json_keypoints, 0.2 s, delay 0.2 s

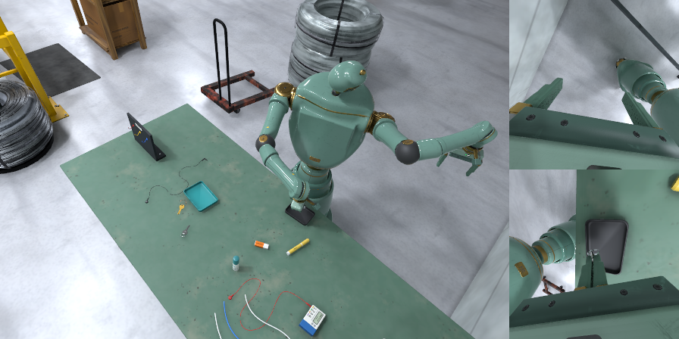R 492 30 75, -35 11 -93, 93 -3 -36, 1. L 187 580 301, 0 0 -100, 0 -100 0, 110. Base. Camera 1376 99 1305, -61 -22 -76, -40 92 6
{"right": {"points": [534.4, 17.4, 186.5, 482.1, 30.5, 78.8, 501.9, 29.9, 71.2]}, "left": {"points": [186.8, 579.8, 421.2, 186.7, 514.7, 301.2, 186.7, 644.7, 301.1]}, "base": [0.0, 0.0, 0.000]}

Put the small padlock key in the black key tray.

{"right": {"points": [534.9, 11.8, 160.7, 481.4, 23.9, 53.5, 500.3, 22.7, 45.8]}, "left": {"points": [186.6, 579.8, 421.1, 186.6, 514.7, 301.2, 186.6, 644.7, 301.1]}}
